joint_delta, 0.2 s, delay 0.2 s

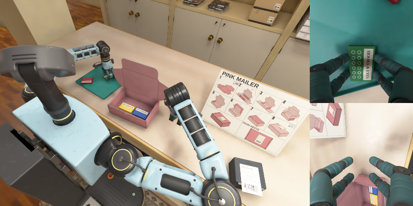R joints 108 82 -79 138 -88 94 56, 393 -269 1110, 42 0 -91, -91 0 -42, 29, tips 18 -23 131, 19 23 131, -19 23 131, -19 -23 131. L joints 83 54 -88 74 -93 86 88, 548 367 919, 0 0 -100, 37 93 0, 44, tips 18 31 131, 19 -30 131, -19 -30 131, -19 30 131. Torso joints 693. Base. Camera -55 -415 1701, 55 36 -75, 56 -83 2

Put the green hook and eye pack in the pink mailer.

R500500500500500500500501t500500500i500500500m500500500r500500500 L508504503507502511503485t500490498i500516496m500516496r500483496 B500500500
